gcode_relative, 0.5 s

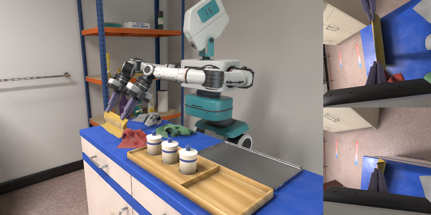R 586 -228 84, 50 -2 -86, -86 2 -51, 2. L 594 -46 86, 49 -24 -84, -86 2 -50, 2. Base. Camera 1114 934 404, -59 -77 -24, -79 61 -1

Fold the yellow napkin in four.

T1 G91 G1 X-22.9 Y0.6 Z-21.7 A-0.1 B-3.7 C0.0 S0.0
T2 G91 G1 X-22.4 Y0.5 Z-22.2 A0.0 B-3.6 C0.0 S0.0
